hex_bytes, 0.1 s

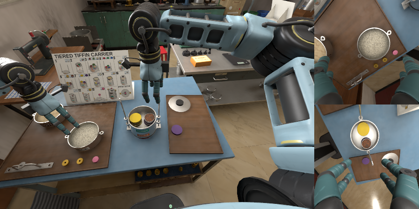R -9 303 335, 7 100 5, 15 -6 99, 65, tips 19 -41 131, 19 41 131, -19 40 131, -19 -41 131. L -384 405 278, 0 100 0, 84 0 -55, 112, tips 19 82 121, 19 -84 120, -19 -84 120, -19 84 120. Base. Head -15 48. Camera 581, 0 75 67, 100 0 0

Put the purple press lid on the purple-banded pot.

71181C82381280B8B769F8008008008008008008008008008008008008028047FE800800800000800800800800800800800800800800800800800800800800800
